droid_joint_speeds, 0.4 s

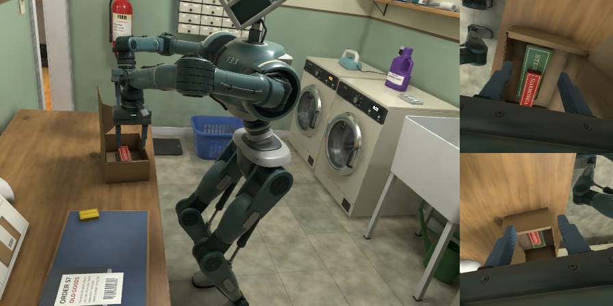R joints 76 62 -72 115 99 -83 -39, 408 -204 960, -1 33 -94, -100 -1 0, 60. L joints 106 24 -113 103 101 -71 -16, 434 71 923, 1 0 -100, 100 1 1, 66. Torso joints 376. Base. Camera 586 1139 1463, -38 -81 -45, -92 36 14

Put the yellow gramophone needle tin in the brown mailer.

[0.00, 0.00, 0.00, 0.00, 0.00, 0.00, 0.00, 0.46, 0.13, 0.75, -0.16, 0.24, -0.08, -0.05, -0.47, 0.40, 0.001, 0.000, 0.000, 0.000]
